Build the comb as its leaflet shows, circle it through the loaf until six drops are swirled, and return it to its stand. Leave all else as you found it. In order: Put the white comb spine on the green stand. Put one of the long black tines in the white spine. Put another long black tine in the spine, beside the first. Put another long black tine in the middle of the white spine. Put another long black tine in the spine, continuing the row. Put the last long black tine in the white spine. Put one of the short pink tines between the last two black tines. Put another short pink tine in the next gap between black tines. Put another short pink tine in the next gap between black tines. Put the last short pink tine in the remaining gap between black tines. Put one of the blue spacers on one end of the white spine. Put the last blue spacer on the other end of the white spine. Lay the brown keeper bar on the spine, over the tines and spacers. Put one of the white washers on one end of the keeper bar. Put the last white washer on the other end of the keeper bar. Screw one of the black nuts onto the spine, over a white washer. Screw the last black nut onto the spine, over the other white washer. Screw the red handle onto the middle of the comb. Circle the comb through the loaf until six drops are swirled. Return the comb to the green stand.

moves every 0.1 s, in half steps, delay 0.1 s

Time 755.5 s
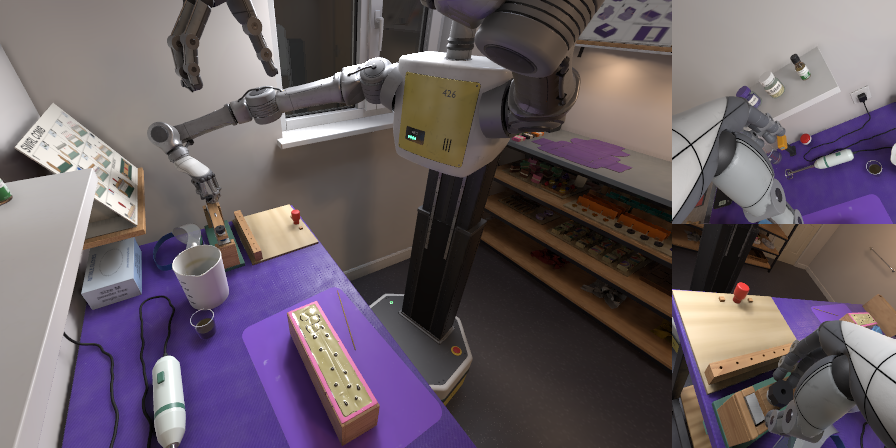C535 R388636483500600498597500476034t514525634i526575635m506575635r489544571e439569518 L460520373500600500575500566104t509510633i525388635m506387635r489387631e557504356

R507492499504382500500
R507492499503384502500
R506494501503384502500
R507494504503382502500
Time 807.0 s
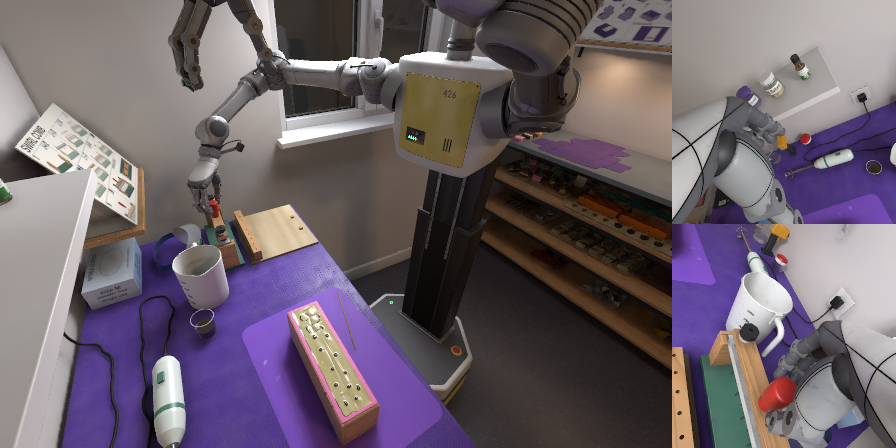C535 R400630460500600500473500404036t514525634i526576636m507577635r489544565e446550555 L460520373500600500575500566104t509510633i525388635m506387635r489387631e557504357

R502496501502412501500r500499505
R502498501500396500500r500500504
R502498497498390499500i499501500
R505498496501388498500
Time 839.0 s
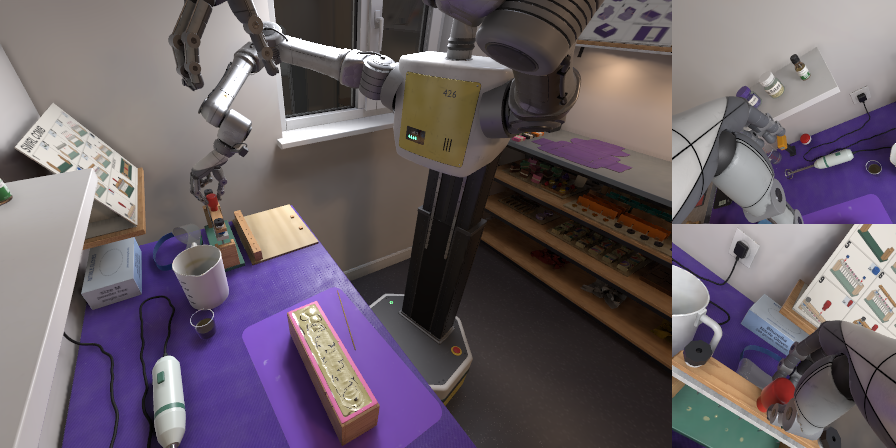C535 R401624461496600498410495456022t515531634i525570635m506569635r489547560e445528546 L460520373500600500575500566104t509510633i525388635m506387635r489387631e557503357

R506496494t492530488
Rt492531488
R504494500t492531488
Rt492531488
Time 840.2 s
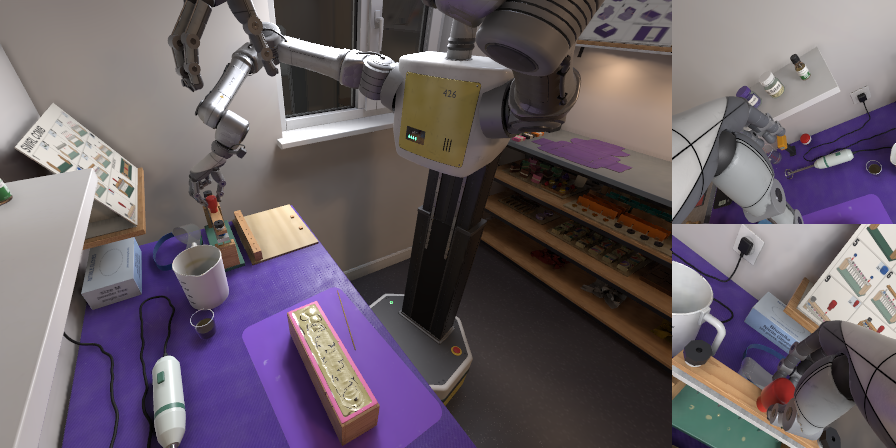C535 R401625460499600501411499454022t515531634i525570635m506569635r489547560e444528543 L460520373500600500575500566104t509510633i525388635m506387635r489387631e557503357

R504506500t491531488
R504506500t491531488
R504506500t491531488
R503506499t491531488
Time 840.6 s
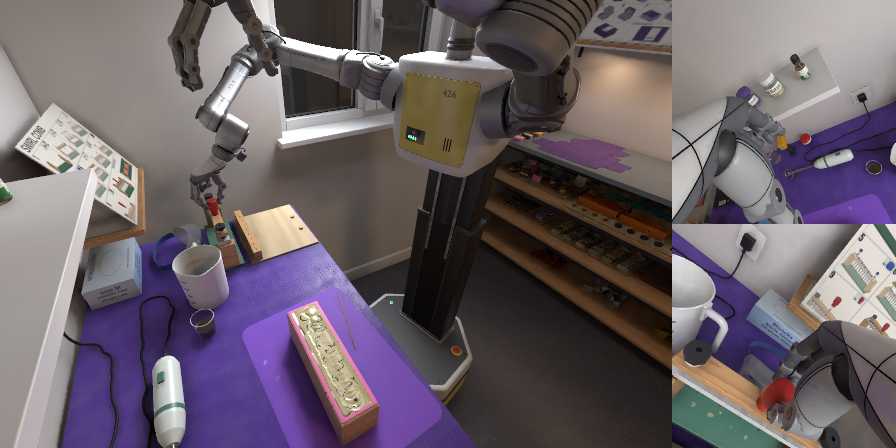C535 R401628460499600501411499454022t515531634i525570635m506569635r489547560e443529542 L460520373500600500575500566104t509510633i525388635m506387635r489387631e557503357

R503506499t491531488
Rt491531488
Rt491531488
Rt491531488
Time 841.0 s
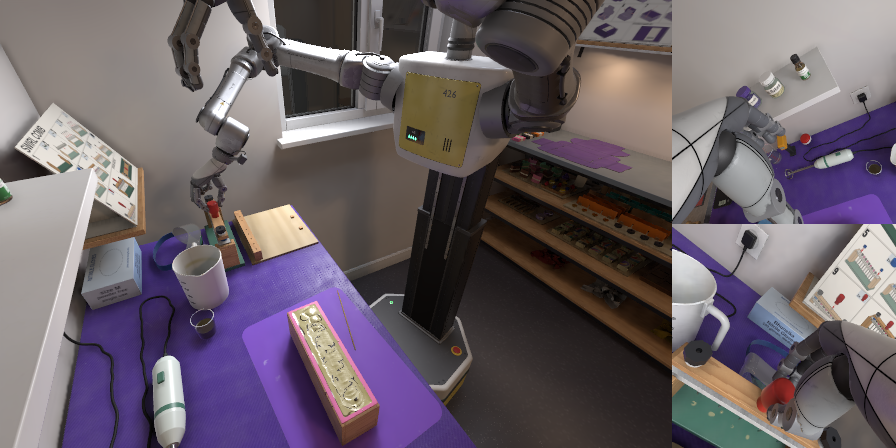C535 R400630460498600501411499454022t515531634i525570635m506569635r489547560e443530542 L460520373500600500575500566104t509510633i525388635m506387635r489387631e557503356

Rt491531488
Rt491531488
Rt491531488
R506496501t491531488
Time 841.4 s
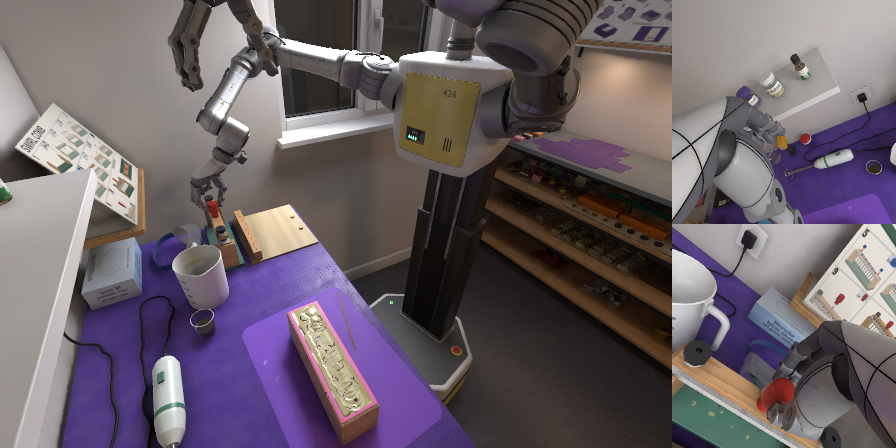C535 R400630460498600501411499454022t515531634i525570635m506569635r489547560e443530542 L460520373500600500575500566104t509510633i525388635m506387635r489387631e557503356

Rt491531488
Rt491531488
Rt491531488
Rt491531488
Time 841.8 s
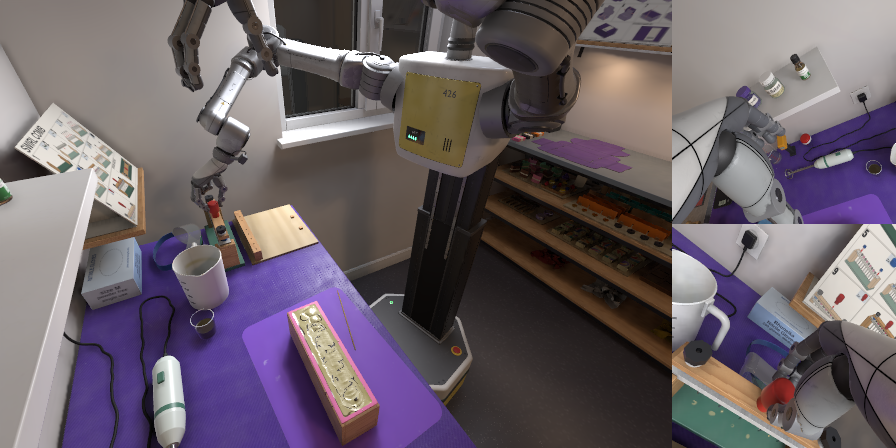C535 R401630460498600501411499454022t515531634i525570635m506569635r489547560e443530542 L460520373500600500575500566104t509510633i525388635m506387635r489387631e557503357

Rt491531488
Rt491531488
Rt491531488
Rt494529489i498481493m500490496
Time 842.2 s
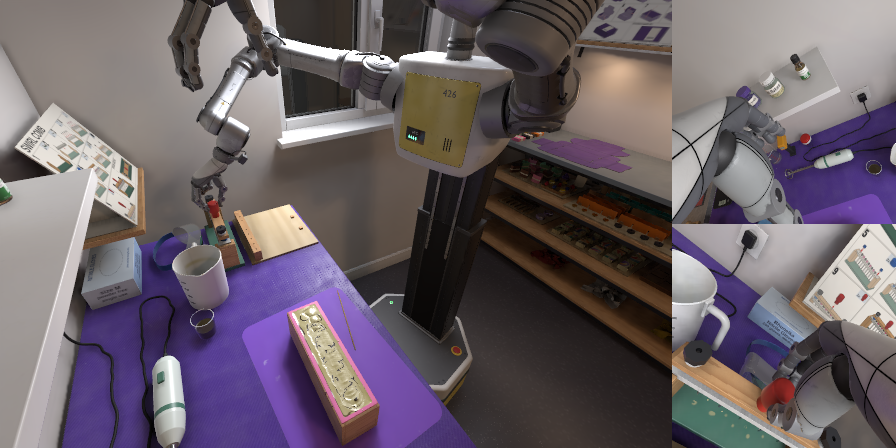C535 R401630460498600501411499454022t515531634i525570635m506569635r489547560e443530542 L460520373500600500575500566104t509510633i525388635m506387635r489387631e557503357

R503498502t495514495i499491497m500495498
Rt500499500i499500500m499500500
R504498500i499501500m500501500
hold
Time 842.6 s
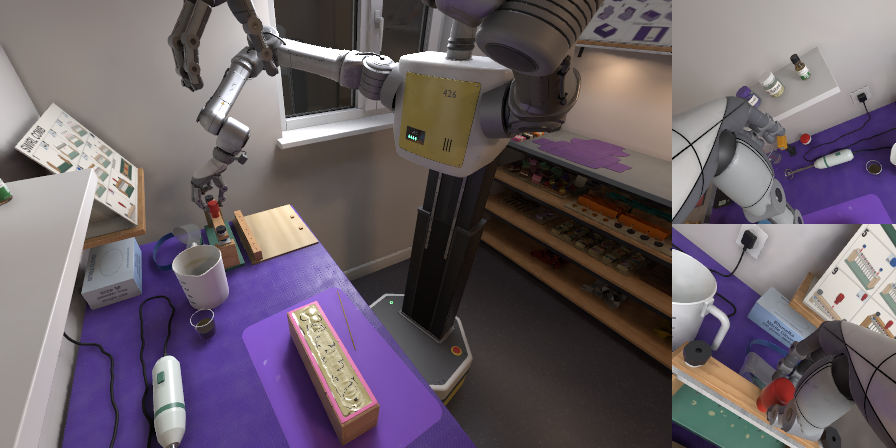C535 R401630460498600500411499454025t515529634i526572635m506570635r489547560e443530542 L460520373500600500575500566104t509510633i525388635m506387635r489387631e557503356

Rt500500499i500501500m500501500
Rt500499500i500501500m500501500
Rt499495500i500505500m500506500r500499501
Rt499494500i500507500m501508500r500498505
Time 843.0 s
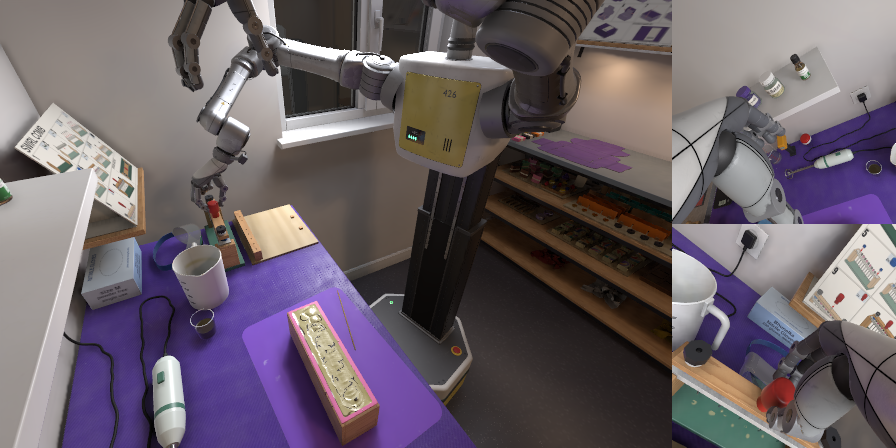C535 R401630461498600500411499454028t515528634i526574635m506572635r489546560e443530542 L460520373500600500575500566104t509510633i525388635m506387635r489387631e557503357

Rt499496500i500505500m501505500r500499506
Ri500501500r500499506
R504484500t499497500i500503500m500503500r500499506
R504466500t499494500i500506500m500507500
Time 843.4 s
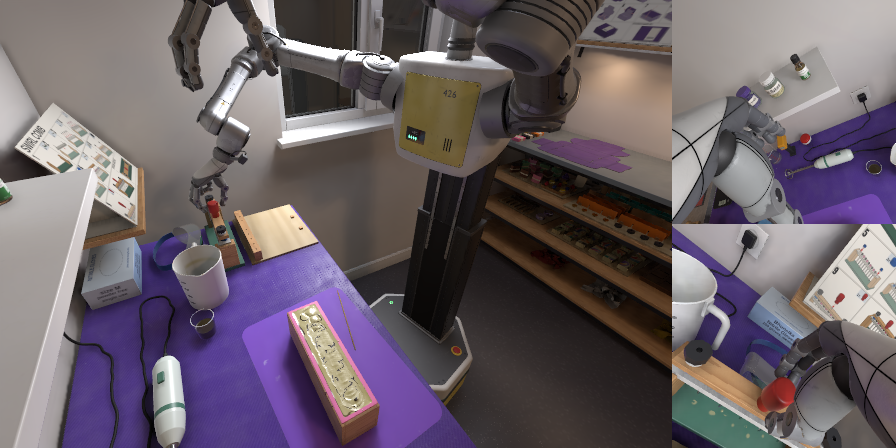C535 R401629461498600501411499454039t514523634i526579635m507578635r489544567e443530543 L460520373500600500575500566104t509510633i525388635m506387635r489387631e557503357

R506452501t499493500i500507500m500508500
R511446504t500499500i500499500m500501500r500500501
R527448513t500498500i500501500m500501500
R549456523t499495500i500504500m500504500
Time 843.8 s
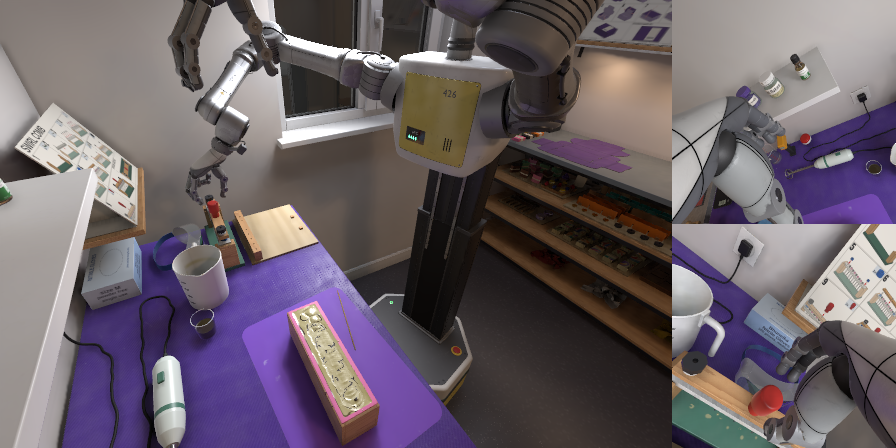C535 R402620461498600500411499454050t513518634i526584635m507584635r489544571e446525548 L460520373500600500575500566104t509510633i525388635m506387635r489387631e557503357

R566464530t499491500i500509500m500508500
R574470535t499492500i500508500m500508500e526480540
R567478531
R553482523
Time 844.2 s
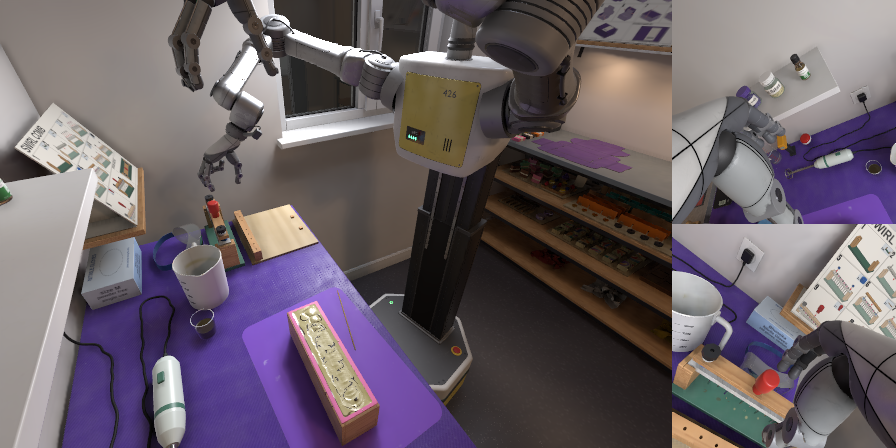C535 R416612468498600500411498454067t512509634i526593635m507592635r489544571e452521558 L460520373500600500575500566104t509510633i525388635m506387635r489387631e557503357

R533490514
hold
R504498500
R503498499
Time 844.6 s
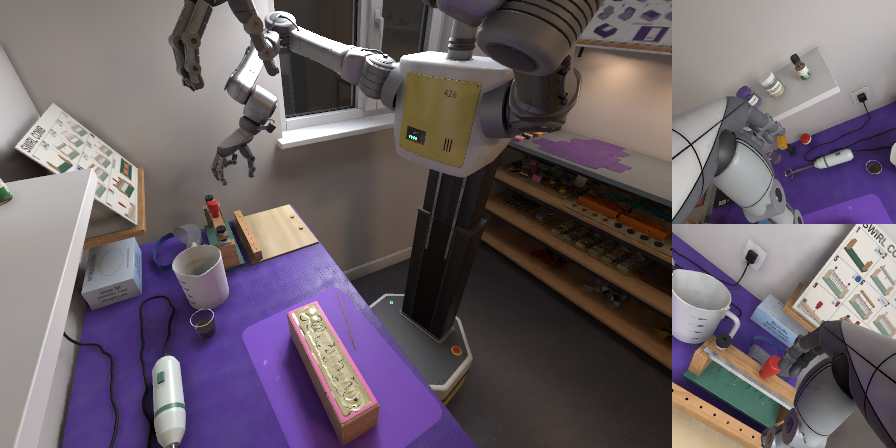C535 R421611471498600500411498454069t512508634i526593635m507594635r489544571e454521560 L460520373500600500575500566104t509510633i525388635m506387635r489387631e557504357

hold
hold
hold
hold
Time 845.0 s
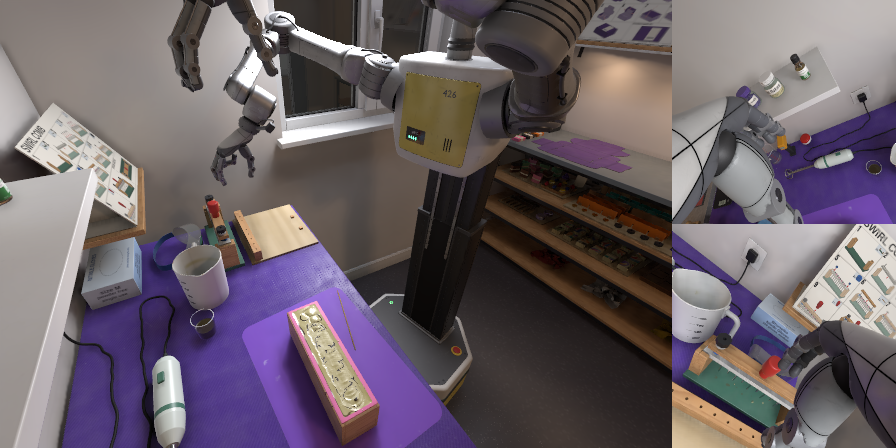C535 R421611471498600501411499454069t512508634i526593635m507594635r489544571e454521560 L460520373500600500575500566104t509510633i525388635m506387635r489387631e557504357

hold
hold
hold
hold
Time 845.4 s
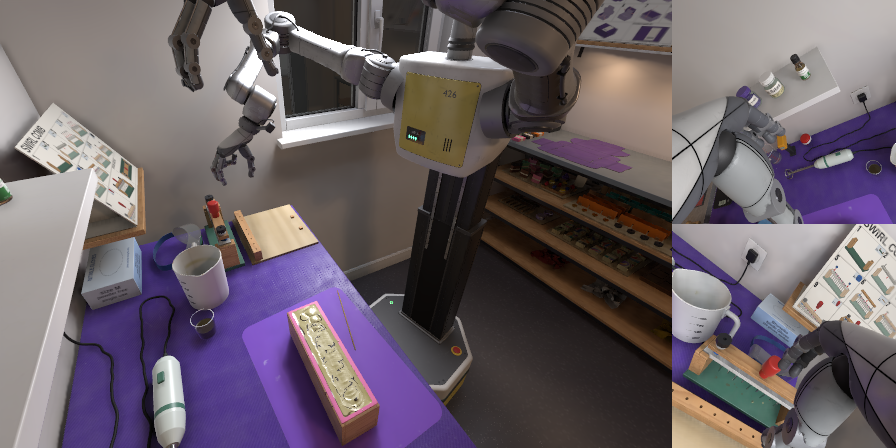C535 R421611471498600501411499454069t512508634i526593635m507594635r489544571e454521560 L460520373500600500575500566104t509510633i525388635m506387635r489387631e557504357

hold
hold
hold
hold
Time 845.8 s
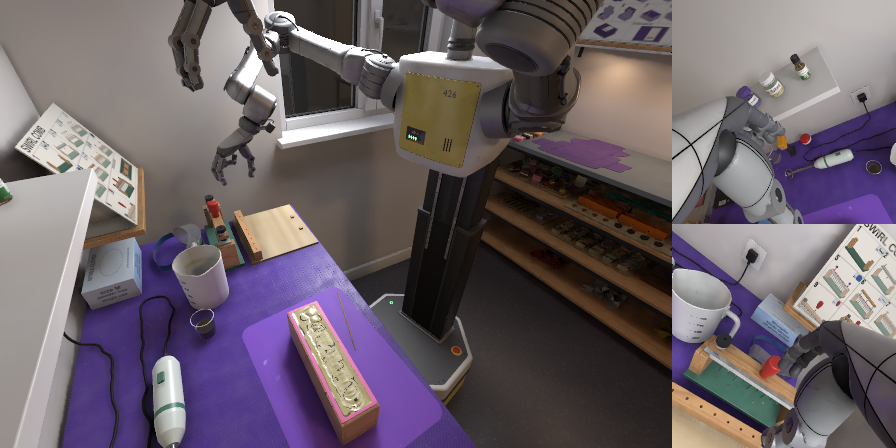C535 R421611471498600501411499454069t512508634i526593635m507594635r489544571e454521560 L460520373500600500575500566104t509510633i525388635m506387635r489387631e557504357

hold
hold
hold
hold
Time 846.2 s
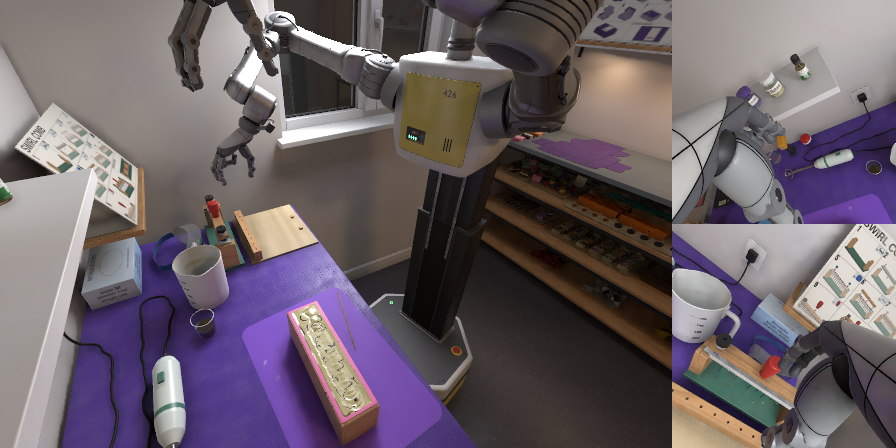C535 R421611471498600501411499454069t512508634i526593635m507594635r489544571e454521560 L460520373500600500575500566104t509510633i525388635m506387635r489387631e557504357

hold
hold
hold
hold
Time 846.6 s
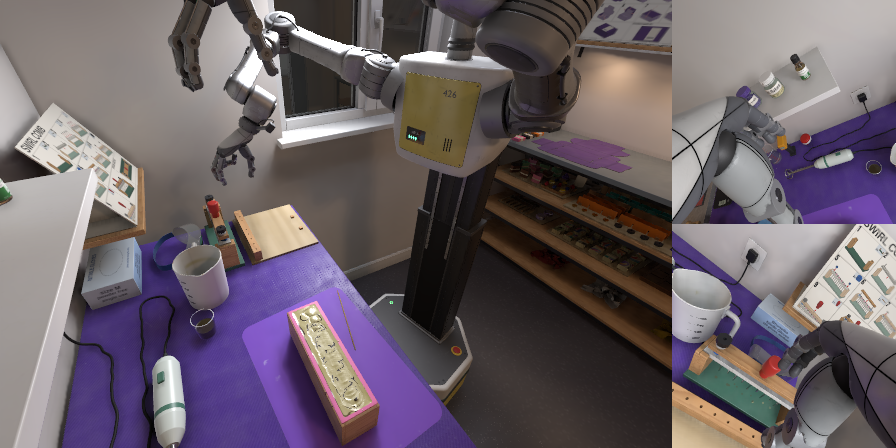C535 R421611471498600501411499454069t512508634i526593635m507594635r489544571e454521560 L460520373500600500575500566104t509510633i525388635m506387635r489387631e557504357

hold
hold
hold
hold
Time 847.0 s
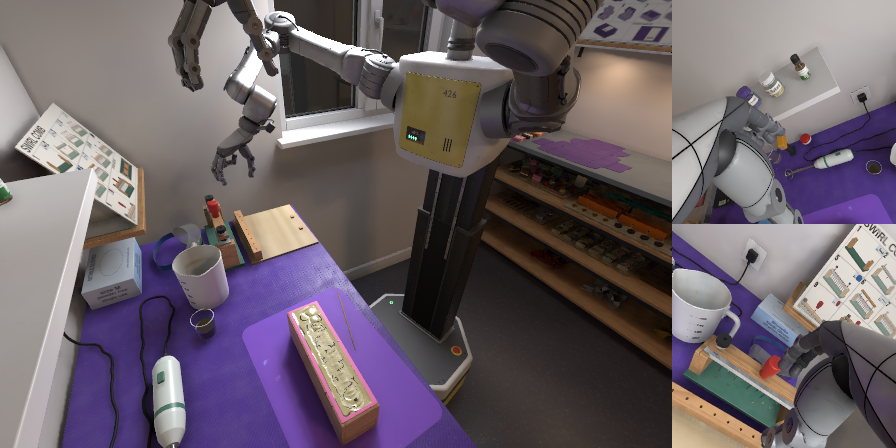C535 R421611471498600501411499454069t512508634i526593635m507594635r489544571e454521560 L460520373500600500575500566104t509510633i525388635m506387635r489387631e557504357

done
